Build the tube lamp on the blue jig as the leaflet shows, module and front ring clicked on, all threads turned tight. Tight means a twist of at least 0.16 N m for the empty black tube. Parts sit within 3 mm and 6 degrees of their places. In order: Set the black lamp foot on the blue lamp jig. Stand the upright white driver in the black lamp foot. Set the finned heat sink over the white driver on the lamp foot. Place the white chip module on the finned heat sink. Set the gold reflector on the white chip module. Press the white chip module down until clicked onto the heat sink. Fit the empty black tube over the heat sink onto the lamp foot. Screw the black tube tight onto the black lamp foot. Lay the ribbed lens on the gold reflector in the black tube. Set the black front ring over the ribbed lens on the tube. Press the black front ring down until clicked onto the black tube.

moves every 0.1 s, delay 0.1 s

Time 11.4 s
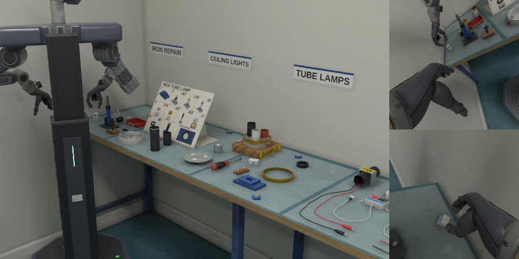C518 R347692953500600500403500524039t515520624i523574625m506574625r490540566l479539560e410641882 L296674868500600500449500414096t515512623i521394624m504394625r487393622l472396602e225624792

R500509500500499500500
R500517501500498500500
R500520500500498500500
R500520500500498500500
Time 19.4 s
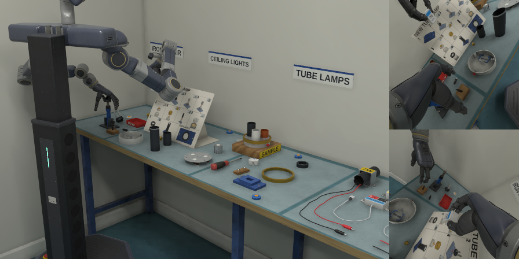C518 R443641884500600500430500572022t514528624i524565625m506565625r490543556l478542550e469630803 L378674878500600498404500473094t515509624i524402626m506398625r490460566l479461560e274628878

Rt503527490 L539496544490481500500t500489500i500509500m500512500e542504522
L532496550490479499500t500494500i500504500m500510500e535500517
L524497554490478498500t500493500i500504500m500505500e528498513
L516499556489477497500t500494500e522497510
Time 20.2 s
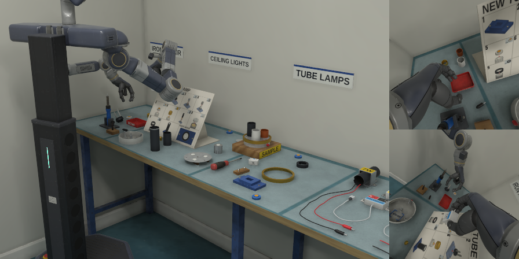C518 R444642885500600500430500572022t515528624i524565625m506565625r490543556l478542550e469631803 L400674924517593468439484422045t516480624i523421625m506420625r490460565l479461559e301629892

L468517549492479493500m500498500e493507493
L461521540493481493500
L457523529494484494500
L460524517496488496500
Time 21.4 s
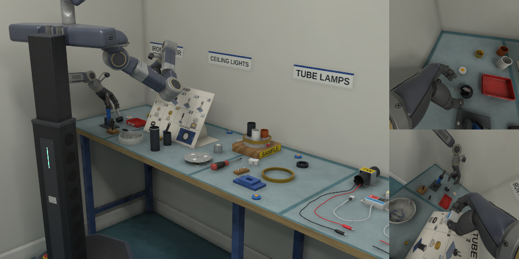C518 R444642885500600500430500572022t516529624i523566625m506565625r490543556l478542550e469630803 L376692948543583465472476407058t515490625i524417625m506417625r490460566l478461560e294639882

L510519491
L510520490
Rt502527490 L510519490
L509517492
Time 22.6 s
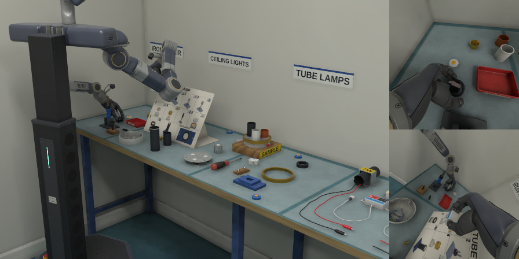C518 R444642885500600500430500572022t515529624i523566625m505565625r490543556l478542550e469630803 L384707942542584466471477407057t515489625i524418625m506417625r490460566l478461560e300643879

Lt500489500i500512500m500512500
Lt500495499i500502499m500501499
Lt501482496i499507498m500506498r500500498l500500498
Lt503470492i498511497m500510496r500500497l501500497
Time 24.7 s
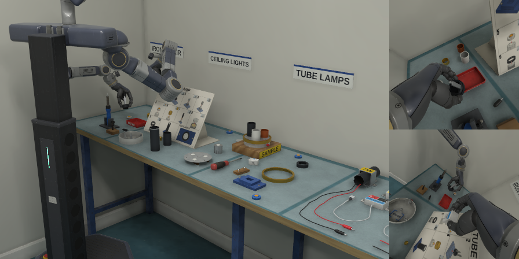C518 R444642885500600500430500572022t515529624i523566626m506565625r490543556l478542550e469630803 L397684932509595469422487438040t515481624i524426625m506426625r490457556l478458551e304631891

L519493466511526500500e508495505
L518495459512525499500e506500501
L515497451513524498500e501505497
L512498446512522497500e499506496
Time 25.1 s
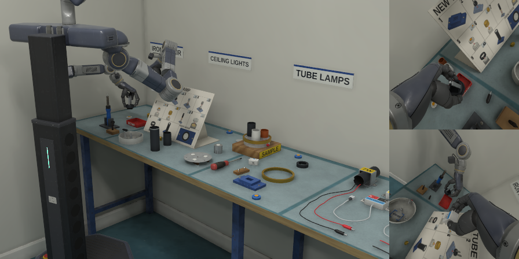C518 R444642885500600500430500572022t515529624i523566626m506565625r490543556l478542550e469630803 L405681918499599485404494472040t515481624i524426625m507426625r490457556l478458551e307629893

L510497452509517497500
L509495464506512498500
L506497481502506499500
L501499494500502500500
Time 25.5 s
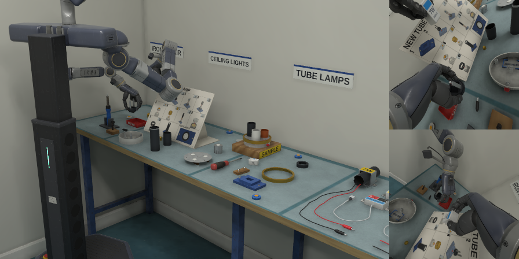C518 R444642884500600500430500572022t515529624i523566626m506565625r490543556l478542550e469630803 L411680899500600500400500498040t515481624i524426625m507426625r490457556l478458551e307631892

hold
hold
hold
Lt504468490m499517494 B499497499
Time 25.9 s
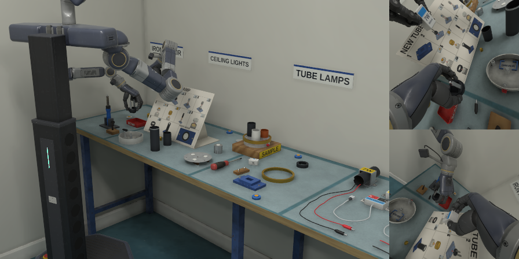C518 R444642885500600500430500572022t515529624i523566626m506565625r490543556l478542550e469630803 L411680897500600500400500500040t515481624i524426625m507426625r490457556l478458551e308631892

B497492498
B496486496
B494480495
B492475493
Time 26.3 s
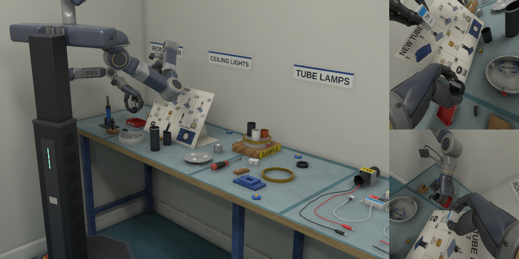C518 R446642882500600500431500572022t515529624i523566626m506565625r490543556l478542550e472630800 L413680895500600500400500501040t516481624i524426625m506426625r490457556l478458551e311631890

B490470492
L501499498 B488465490
B487460489
B486455488
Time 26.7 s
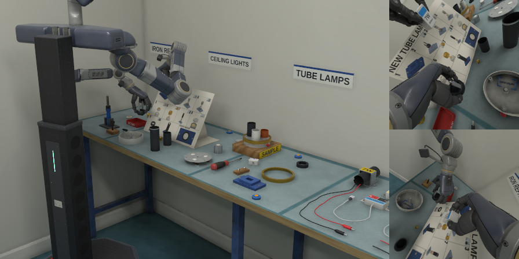C518 R458642870500600500433500574022t515529624i523566626m506565625r490543556l478542550e482630787 L426680883500600500400500503040t516481624i524426625m506426625r490457556l478458551e323631881

B484451487
B482448485
B481444484
B481441483
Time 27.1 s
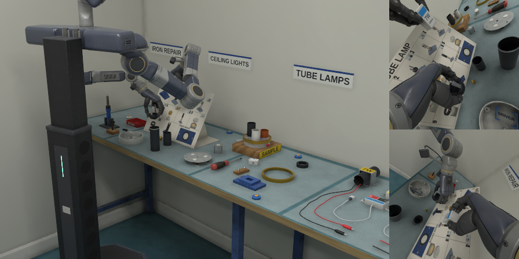C518 R477642849500600500436500577022t515529624i523566626m506565625r490543556l478542550e497630766 L446680864500600500400500507040t516481624i524426625m506426625r490457556l478458551e342631866

B480438483
B478436482
Lt502468491 B478434482
B478433482
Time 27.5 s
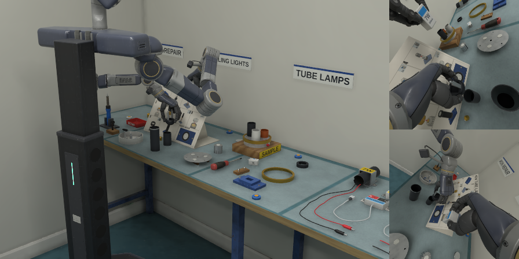C518 R500642822500600500440500580022t515529624i523566626m506565625r490543556l478542550e516630738 L470680839500600500401500512040t516481624i524426625m506426625r490457556l478458551e366631846

B477433481
B477432481
B477432481
B478432481
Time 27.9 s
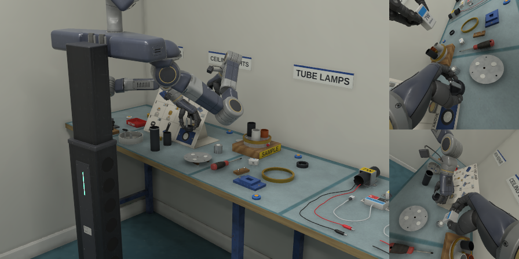C518 R524642790500600500445500583022t515529624i523566626m506565625r490543556l478542550e534631706 L494680809500600500402500518040t516481625i524426625m506426625r490457556l478458551e391631822

B478434481
B478435482
B479437483
B480440483
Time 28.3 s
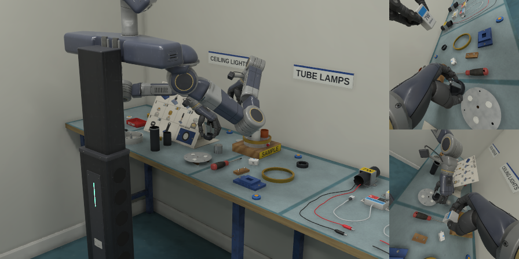C518 R545642758500600500450500586022t515529624i523566626m506565625r490543556l478542550e551630673 L517680778500600500403500524040t516481625i524427625m506426625r490457556l478458551e415631797

Lt501468490m500516495 B481443484
B482446485
B483449486
B484453487
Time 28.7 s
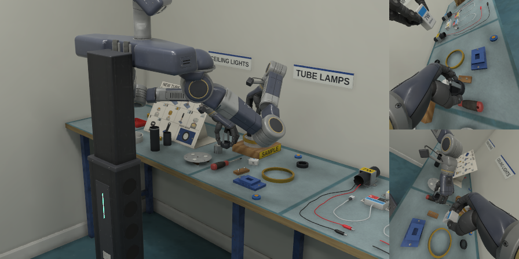C518 R562642729500600500454500589022t515529624i523566626m506565625r490543556l478542550e563630644 L535680750500600500404500529040t515481624i524427625m506426625r490457556l478458551e434631775

B486457488
B488462490
B490467491
B491473492
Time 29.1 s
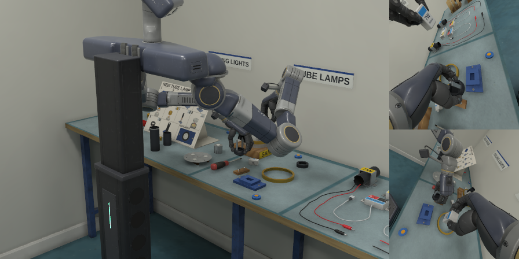C518 R573642708500600500457500590022t515529624i523566626m506565625r490543556l478542550e572630621 L546679731500600500405500532040t514481624i524427625m506426625r490457556l478458551e447631757

B493478494
Rt503527490 B495483496
B496488497
hold
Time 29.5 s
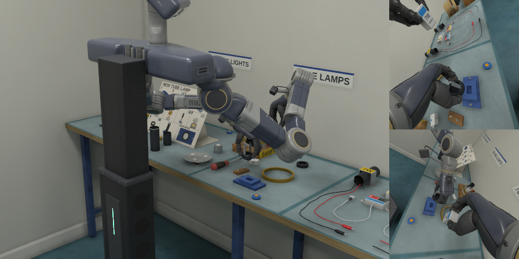C518 R580642695500600500459500591022t515529624i523566626m506565625r490543556l478542550e576630610 L554679718500600500406500534040t514481624i524427625m506426625r490457556l478458551e454631748

Lt504468490
hold
hold
hold
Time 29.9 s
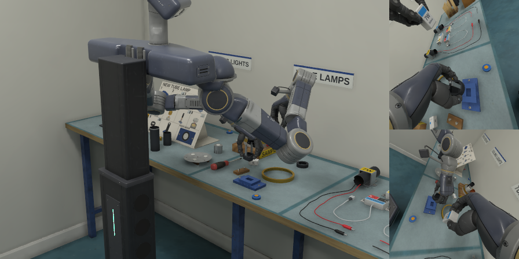C518 R580642693500600500459500591022t515529624i523566626m506565625r490543556l478542550e577630608 L554680716500600500406500534040t515481624i524427625m506426625r490457556l478458551e455631746

hold
L501513497
L503529498
L503537498
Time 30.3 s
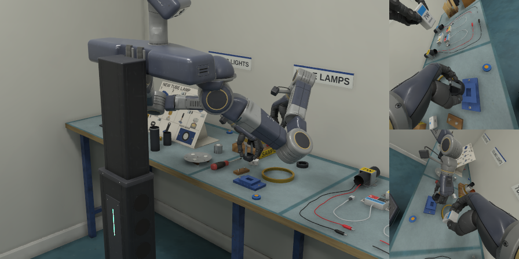C518 R580642693500600500459500591022t515529624i523566626m506565625r490543556l478542550e577630608 L555682716500600500406500534040t515481624i524427625m506426625r490457556l478458551e455632746

L503538498500499500500
L501531498e504509492
L500521498e502505495
L499510499e501502497
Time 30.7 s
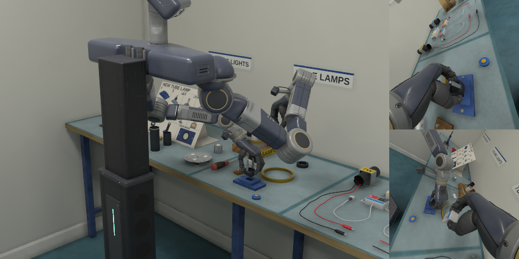C518 R580642693500600500459500591022t515529624i523566626m506565625r490543556l478542550e577631608 L556698715499600500406499533040t515481624i524427625m506426625r490457556l478458551e457638741

hold
hold
L499499500
hold
L499499502
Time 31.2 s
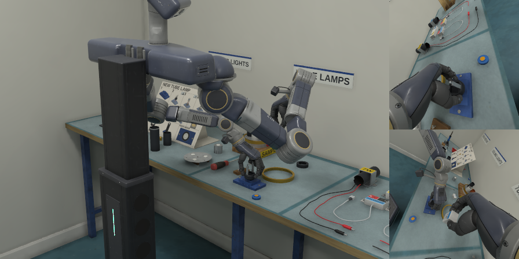C518 R580642693500600500459500591022t515529624i523566626m506565625r490543556l478542550e577630608 L556701715500600500406500533040t515481624i524427625m506426625r490457556l478458551e457639740

L500500505
L500501505500501499500
L499503502
L499504501500500500500
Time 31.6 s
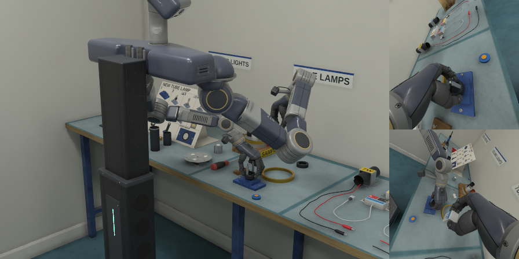C518 R580642693500600500459500591022t515529624i523566626m506565625r490543556l478542550e577630608 L557701717500600500406500534040t515481624i524427625m506426625r490457556l478458551e457638740

L499505500
L499507500
L499499500
L500493500
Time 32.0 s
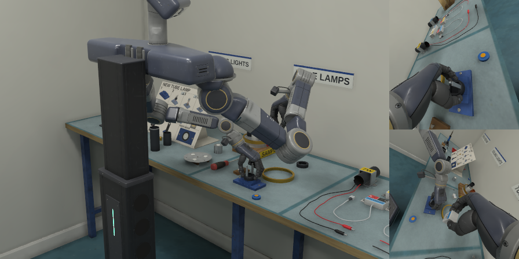C518 R580642693500600500459500591022t515529624i523566626m506565625r490543556l478542550e577630608 L556703717500600500406500534040t515482624i524427625m506426625r490457556l478458551e457639740

hold
hold
hold
hold
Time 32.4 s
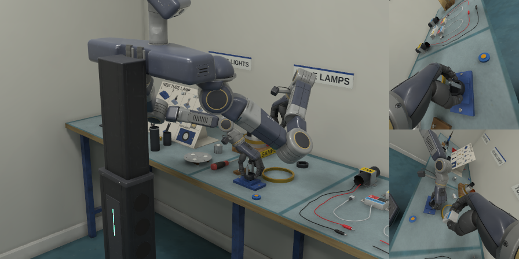C518 R580642693500600500459500591022t515529624i523566626m506565625r490543556l478542550e577630608 L556702717500600500406500534040t515481624i524427625m506426625r490457556l478458551e457639740

L500500501
L500501501
Ri498484494 L500502501500500500500
L500504501
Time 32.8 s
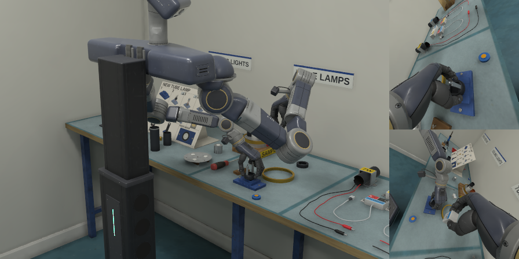C518 R580642693500600500459500591022t515529624i523566626m506565625r490543556l478542550e577630608 L556702717500600500406500534040t515482624i524427625m506426625r490457556l478458551e457639740

L500505500
L500506500
L500506500
L499499500
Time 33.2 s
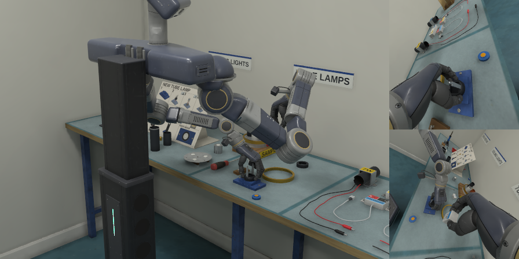C518 R580642693500600500459500591022t515528624i523565625m506565625r490543556l478542550e577630608 L557704717500600500406500534040t516482624i524427625m506427625r490457556l478458551e457639739

hold
hold
hold
hold
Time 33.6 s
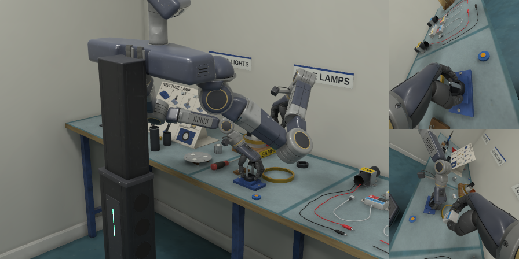C518 R580642693500600500459500591022t515528624i523565625m506565625r490543556l478542550e577630608 L557704717500600500406500534040t515482624i524427625m506427625r490457556l478458551e457639739

hold
Lt502472493i498514497m500513495
Lt501488498i499506499m500506498
L500499501t500501500i500499500m500499500
Lt500502500i500498500m500498500
Lt500502500i500497500m500497500
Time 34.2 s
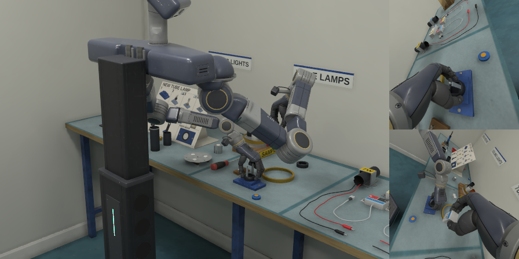C518 R580642693500600500459500591022t515528624i523565625m506565625r490543556l478542550e577630608 L557704717500600500406500534042t516483624i524427625m506426625r490457556l478458551e457639739

Lt499503500i500496500m500496500
Lt499505500i500494500m500495500r500502504l500501503
Lt499503500i500496500r500501504
Lt500501500i499498500r500502507l501502506
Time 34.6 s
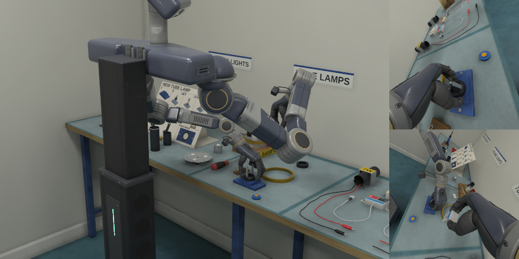C518 R580642693500600500459500591022t515528624i523565625m506565625r490543556l478542550e577630608 L557704718500600500406500534052t515488625i524421625m506421625r490458558l478459552e457639739

Lt500498500l500500503
L499499499t500501500i500497500m500497500r500500504l500500503
L499489499t500503500i500496500m500496500r500500502l500500502
L499476499t500503500r500500502
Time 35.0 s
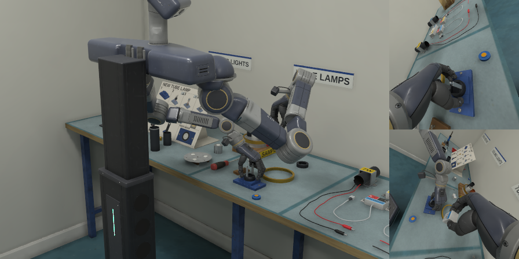C518 R580642693500600500459500591022t515528624i523565625m506565625r490543556l478542550e577630608 L557703717500600500406500534055t515488625i524419625m506418625r490459563l478460557e457639739

L499468500
R498500500 L498467500t500498500i500502500m500502500r500501502l501501502
R492509506500498500500 L498468501500499500500t500493500i500503500m500503500r500500501l501501501e501487510
R483520515500496500500 L498470502500498500500t500498500i500502500m500501500r500500501e501487510
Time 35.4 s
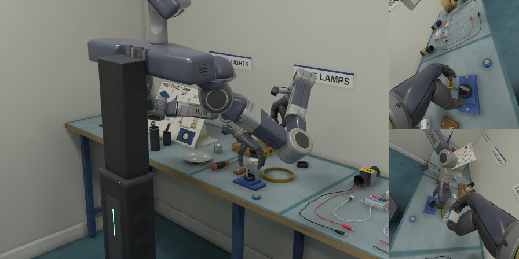C518 R580642693500600500459500591022t515528624i523565625m506565625r490543556l478542550e577630608 L557692718500600500406500534059t515490625i524416625m506416625r490460565l478460559e456636742

R475531523500492500500 L495477513500495500500t500491499i500504499m500504499r500500499
R469538528500488500500 L491487527500492500500t500501500i500501500m500501500r501500500
R466542531500486499500 L486495541499488500500t500502500i500499500r501500500
R466543531501486499500 L483501552500483500500r500500501e477500503
